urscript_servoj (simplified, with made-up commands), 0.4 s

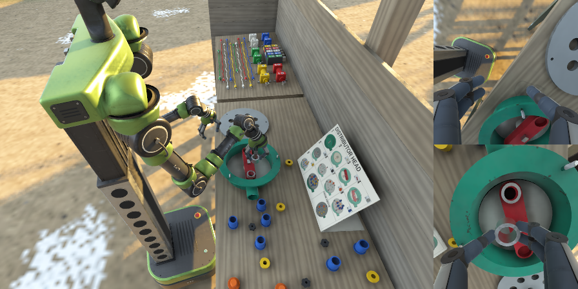R joints -31 11 101 -30 -88 -131, 518 -23 963, -3 2 -100, -91 41 3, 31, tips 0 -24 143, 12 25 146, -12 25 146. L joints -6 -28 138 -15 -74 -159, 341 220 971, 0 0 -100, 96 27 0, 70, tips 0 44 145, 12 -44 147, -12 -42 147. Torso joints 716. Base. Camera 182 -748 1888, 13 68 -72, 96 -26 -7
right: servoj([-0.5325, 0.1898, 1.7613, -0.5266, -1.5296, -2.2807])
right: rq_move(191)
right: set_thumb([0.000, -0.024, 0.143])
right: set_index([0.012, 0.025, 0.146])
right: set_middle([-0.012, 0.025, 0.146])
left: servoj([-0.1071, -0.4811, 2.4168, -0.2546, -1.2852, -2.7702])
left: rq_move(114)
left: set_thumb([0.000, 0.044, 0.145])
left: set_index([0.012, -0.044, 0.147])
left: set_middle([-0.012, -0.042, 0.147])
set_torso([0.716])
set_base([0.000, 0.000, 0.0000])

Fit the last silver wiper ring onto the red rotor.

right: servoj([-0.7080, 0.3467, 1.4940, -0.5324, -1.4424, -2.2039])
right: rq_move(221)
right: set_thumb([0.000, 0.011, 0.126])
right: set_index([0.012, -0.008, 0.132])
right: set_middle([-0.012, -0.008, 0.131])
left: rq_move(113)
left: set_middle([-0.012, -0.044, 0.146])
set_base([0.000, 0.000, 0.0001])
